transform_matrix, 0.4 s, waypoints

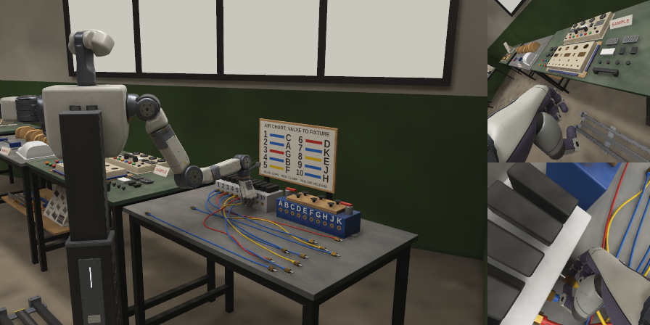R 300 -660 28, 45 22 -87, -72 -48 -50, 2, tips 18 35 106, 19 58 107, 6 45 62, -10 43 56, -22 42 51. L 502 254 317, 0 0 -100, -100 0 0, 15, tips 17 -25 106, 17 -68 107, 6 -44 74, -10 -40 66, -21 -39 60. Base. Camera -1789 -329 728, 96 -15 -22, -15 -99 0
right matrix: 0.523 -0.724 0.450 0.300 -0.850 -0.478 0.219 -0.660 0.057 -0.497 -0.866 0.028; gripper: 0.002; thumb: 0.018 0.035 0.106; index: 0.019 0.058 0.107; middle: 0.006 0.045 0.062; ring: -0.010 0.043 0.056; little: -0.022 0.042 0.051
left matrix: 0.000 -1.000 0.000 0.502 -1.000 0.000 -0.001 0.254 0.001 0.000 -1.000 0.317; gripper: 0.015; thumb: 0.017 -0.025 0.106; index: 0.017 -0.068 0.107; middle: 0.006 -0.044 0.074; ring: -0.010 -0.040 0.066; little: -0.021 -0.039 0.060
base: 0.000 0.000 0.000

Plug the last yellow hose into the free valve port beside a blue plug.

right matrix: 0.566 -0.693 0.447 0.301 -0.821 -0.519 0.235 -0.664 0.069 -0.500 -0.863 0.030; gripper: 0.000; thumb: 0.022 0.060 0.088; index: 0.023 0.035 0.090; middle: 0.006 0.045 0.063; ring: -0.011 0.043 0.056; little: -0.021 0.041 0.051
left gripper: 0.016; thumb: 0.016 -0.025 0.106; index: 0.017 -0.069 0.107; middle: 0.006 -0.044 0.075
